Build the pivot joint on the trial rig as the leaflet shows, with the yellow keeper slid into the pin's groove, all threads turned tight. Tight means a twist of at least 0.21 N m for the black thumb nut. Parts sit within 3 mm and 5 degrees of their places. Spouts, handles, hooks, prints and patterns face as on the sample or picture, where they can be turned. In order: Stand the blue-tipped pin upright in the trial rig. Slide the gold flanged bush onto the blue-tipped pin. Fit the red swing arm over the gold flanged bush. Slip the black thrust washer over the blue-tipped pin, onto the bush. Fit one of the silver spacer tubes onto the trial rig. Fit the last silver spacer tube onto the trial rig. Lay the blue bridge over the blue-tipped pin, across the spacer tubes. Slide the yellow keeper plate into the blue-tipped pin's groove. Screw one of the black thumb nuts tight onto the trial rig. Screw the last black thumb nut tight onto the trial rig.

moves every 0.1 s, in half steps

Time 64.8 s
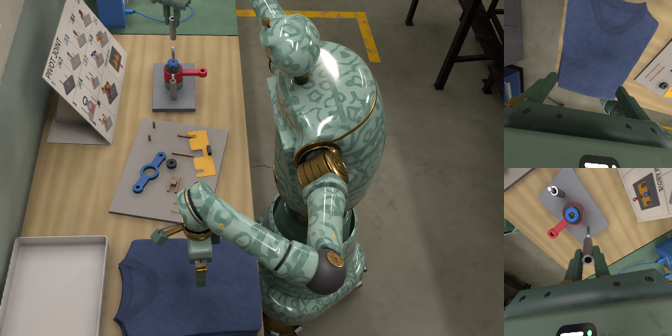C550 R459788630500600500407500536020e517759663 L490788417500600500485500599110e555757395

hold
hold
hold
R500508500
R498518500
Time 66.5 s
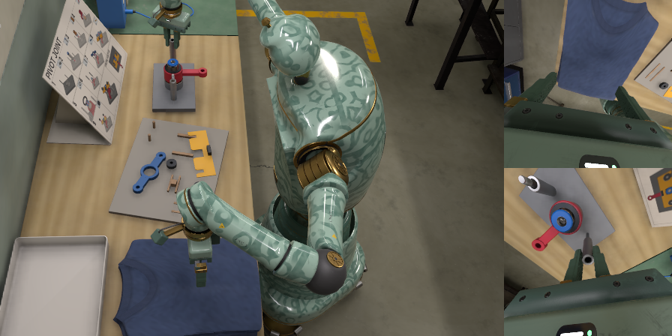C550 R458810630500600500407500536020e520767665 L490788417500600500485500599110e555757395

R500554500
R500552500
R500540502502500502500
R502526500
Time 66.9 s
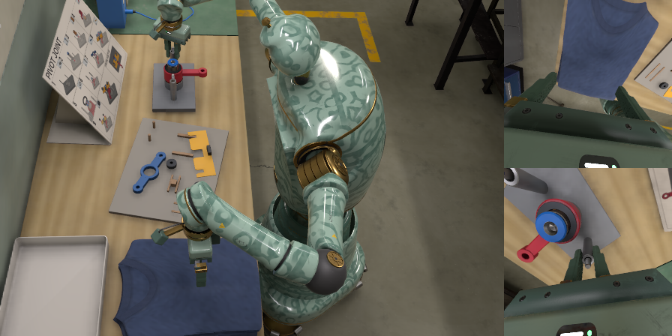C550 R459821630500600500407500537020e521770665 L490788417500600500485500599110e555757395

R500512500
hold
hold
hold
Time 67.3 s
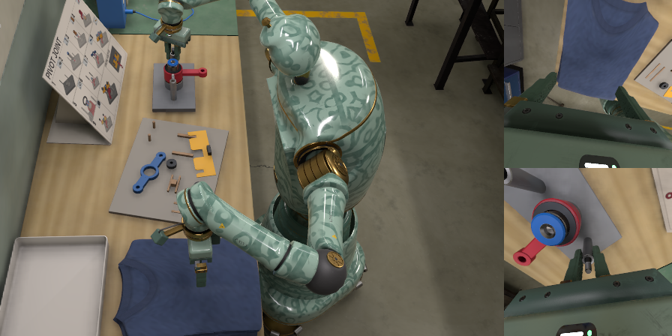C550 R459822630500600500407500537020e521770665 L490788417500600500485500599110e555757395

R500502502500500500513
hold
hold
R502498500
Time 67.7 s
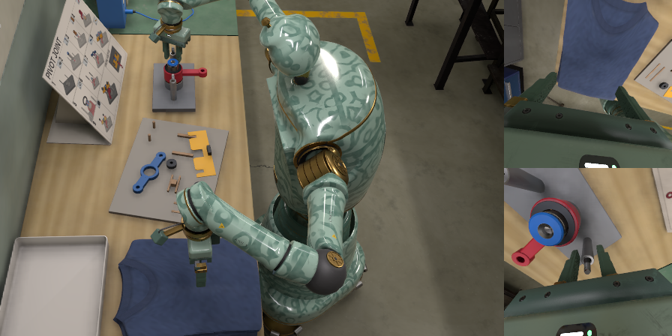C550 R458823630500600500407500537033e521770665 L490788417500600500485500599110e555757395

R502488498
R502472500
R500452500
R500436500
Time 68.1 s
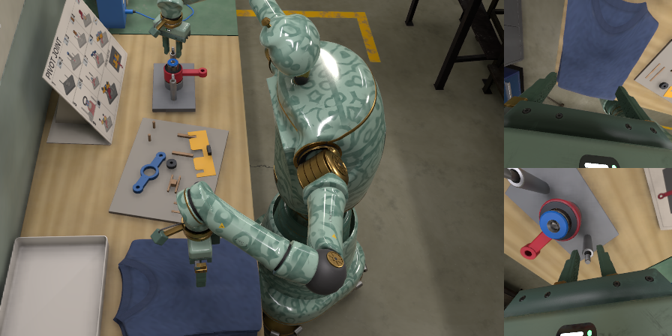C550 R458816630500600500407500537033e521769665 L490788417500600500485500599110e555757395

R502436494
R501446488
R496460472500500500540
R492470448500500500540e469472482
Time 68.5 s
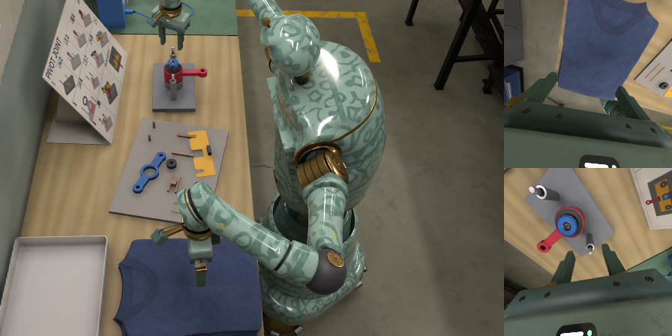C550 R458805626500600500407500536066e518766664 L490788417500600500485500599110e555757395

R491480424500500500528e458464475
R487486405
R486496393
R486502389498502500500
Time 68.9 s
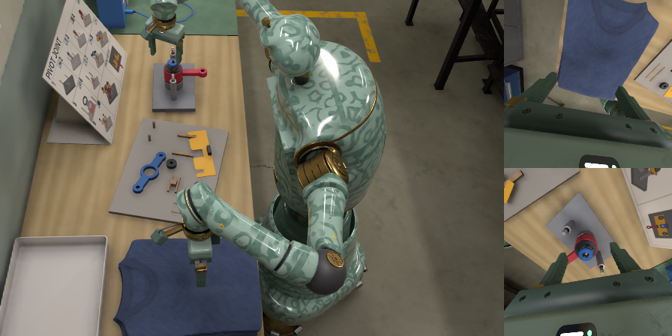C550 R455803609500600501407500536079e506759657 L490788417500600500485500599110e555757395

R486506389
R486510391
R486514391
R486516391
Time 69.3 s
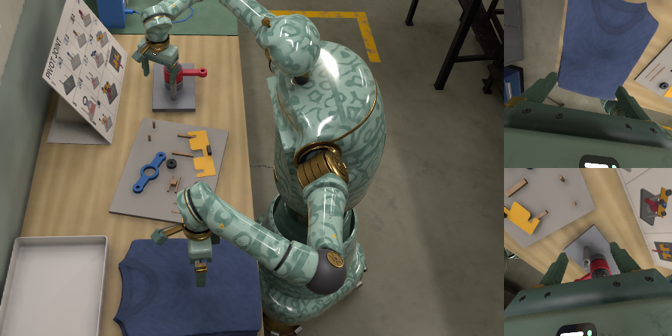C550 R452805583500600501407500537079e492756645 L490788417500600500485500599110e555757395

R486518389
R486520391
R486522393
R486526393
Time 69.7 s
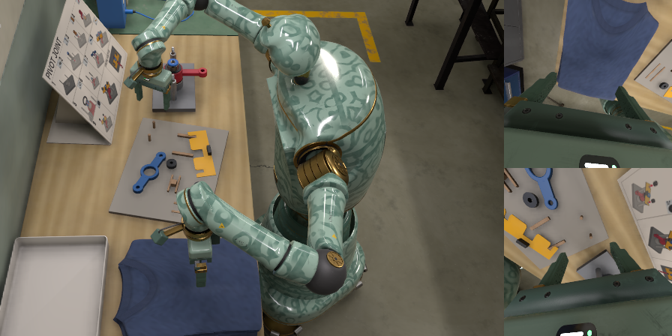C550 R449810561501600501407500538079e479756628 L490788417500600500485500599110e555757395

R486528393498502502500
R487532395
R487536397
R487542399
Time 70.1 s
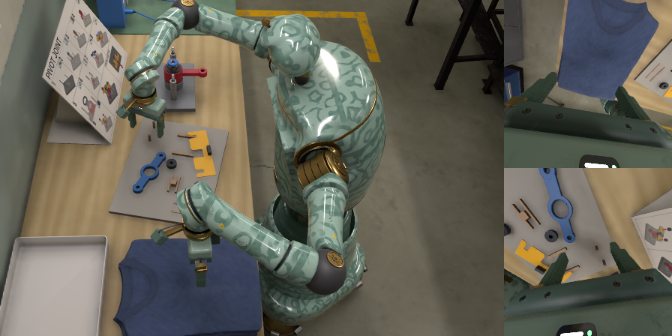C550 R446817539500600501408500538079e471759608 L490788417500600500485500599110e555757395

R488546409
R489548429
R493546452
R496540476
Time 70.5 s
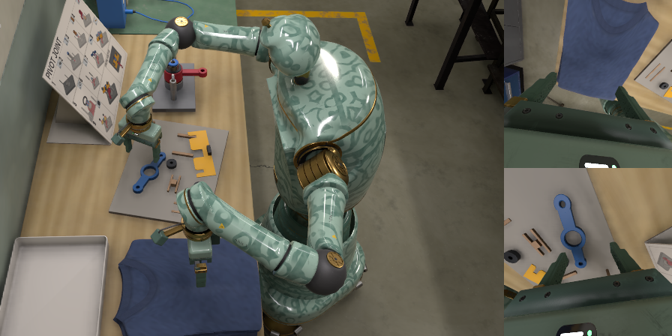C550 R444826525500600501408500538079e468765593 L490788417500600500485500599110e555757395

R497528490
R500514498498500500500
hold
hold
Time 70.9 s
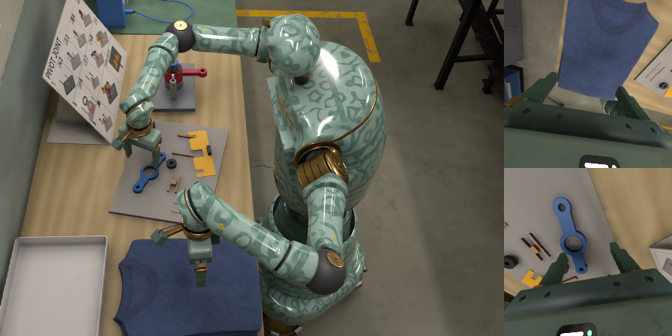C550 R444829525500600500408500539079e468768592 L490788417500600500485500599110e555757395

hold
hold
R508490493500502500500
R515484485498504500500
R522484476
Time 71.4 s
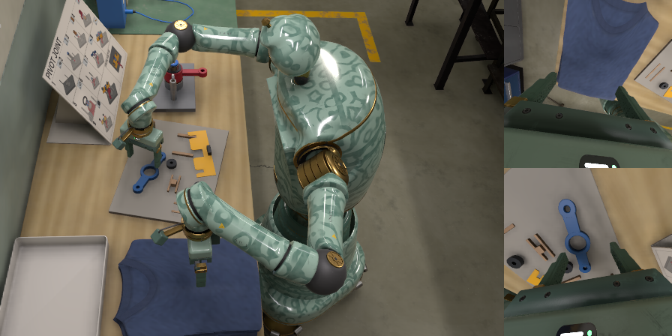C550 R446827523500600499408500540079e468767591 L490788417500600500485500599110e555757395

R526492476500502500500
R519504483500502500500
R509514491
R504512498
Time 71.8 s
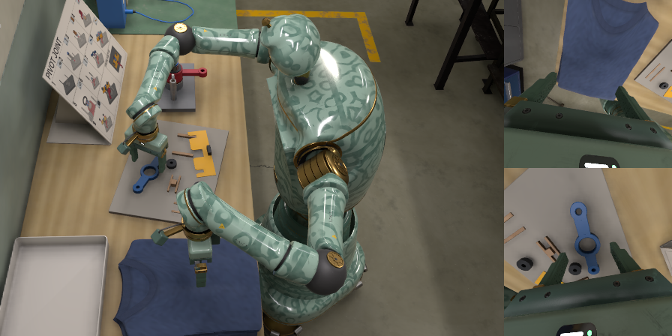C550 R449829520500600499409500541079e468768589 L490788417500600500485500599110e555757395

hold
hold
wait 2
R502518500500502498500
R502536500
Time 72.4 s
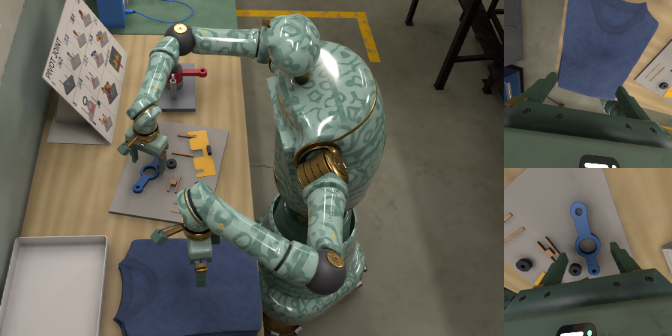C550 R449830520501600499409501541079e468769589 L490788417500600500485500599110e555757395

R502540500502500500500
R502530500
R502516500500500500500
hold
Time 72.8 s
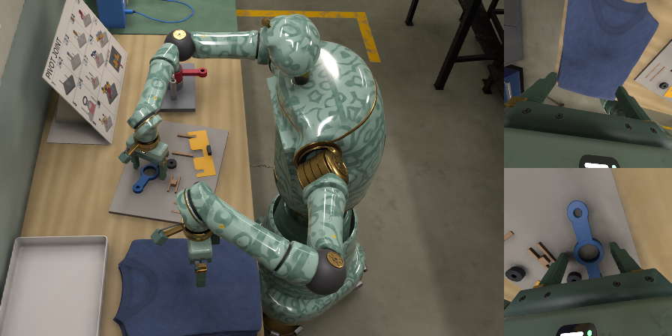C550 R449836519501600500409501541079e468773588 L490788417500600500485500599110e555757395

hold
R500498500500500500460
R500498500500500500460
R500498500500500500460
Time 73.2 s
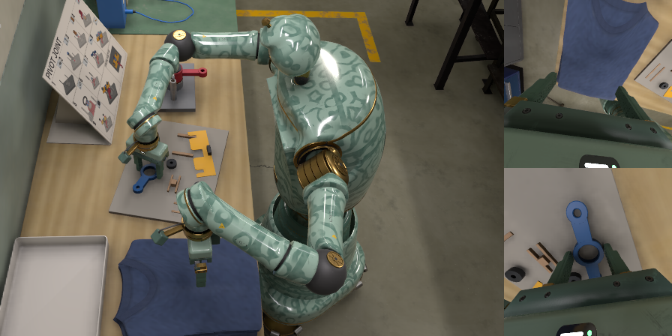C550 R449837519501600500409501542058e468773588 L490788417500600500485500599110e555757395

R502498500500500500490
R502496502500500500490
R502478502500498500490
R500456504
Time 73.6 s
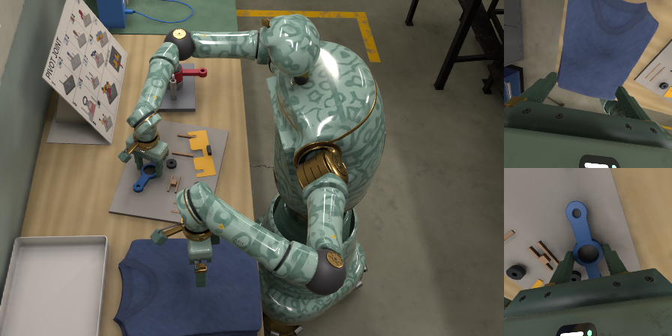C550 R449835520501600500409501541053e468772588 L490788417500600500485500599110e555757395

R503436518500494500500
R505426536500490500500
R508426558500488500500
R509432578500486500500
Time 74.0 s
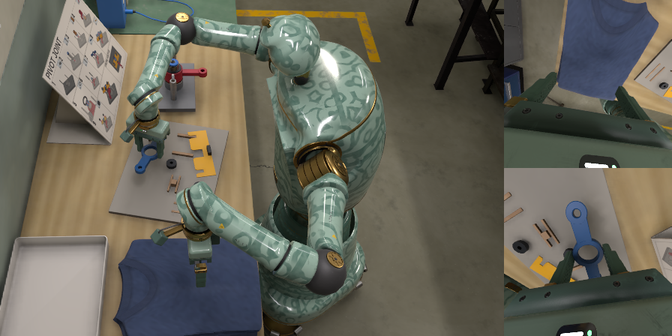C550 R450822526501600500407501536053e468763595 L490788417500600500485500599110e555757395

R510440591500486500500
R513446597500486500500
R513452601500486500500
R513458603502486500500
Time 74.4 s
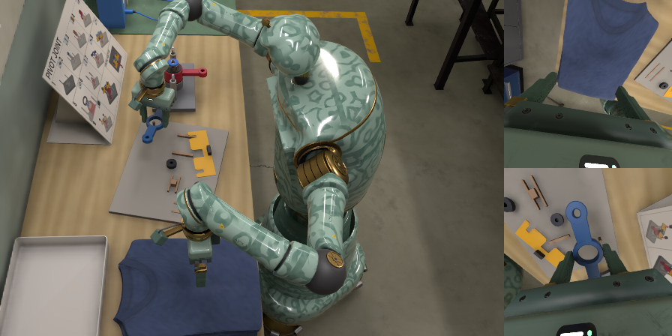C550 R453810548500600499403501524053e473756615 L490788417500600500485500599110e555757395

R512464607502486498500
R512466607502484498500
R514470607500484500500
R514472607500486500500
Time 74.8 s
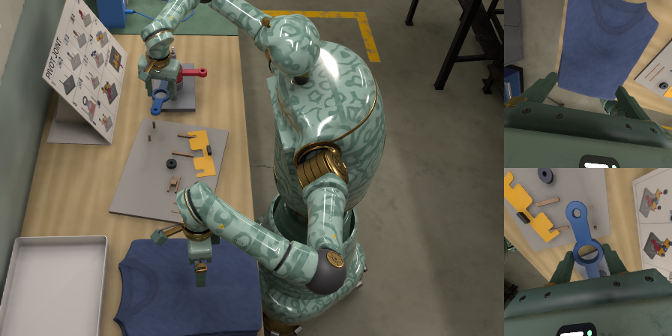C550 R455804570500600499401501513053e483753634 L490788417500600500485500599110e555757395

R514474609502486500500
R514478609502486500500
R514482611502486500500
R514484611502486500500
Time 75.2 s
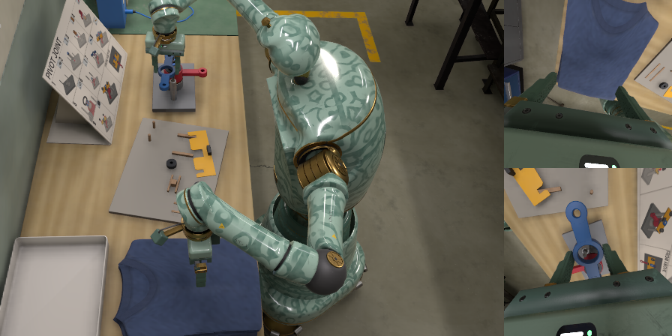C550 R458801593500600499400500503053e497754649 L490788417500600500485500599110e555757395

R511490605500486500500
R513496597500488498500
R509504578502490498500
R508510554502492500500
